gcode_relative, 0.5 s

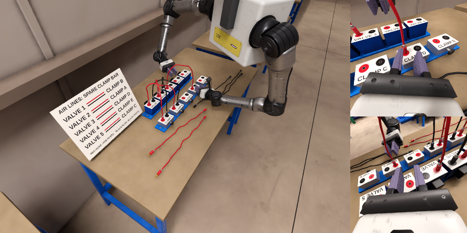R 212 -328 133, -17 95 -25, 98 17 -1, 26. L 99 -168 76, 13 -98 -16, -97 -9 -23, 26. Base. Camera 716 713 885, -31 -63 -71, -90 44 1

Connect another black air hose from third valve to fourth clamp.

T1 G91 G1 X-105.9 Y43.6 Z6.8 A-12.9 B6.2 C-12.4 S26.4
T2 G91 G1 X1.2 Y9.9 Z7.1 A13.2 B-6.6 C-13.3 S26.3
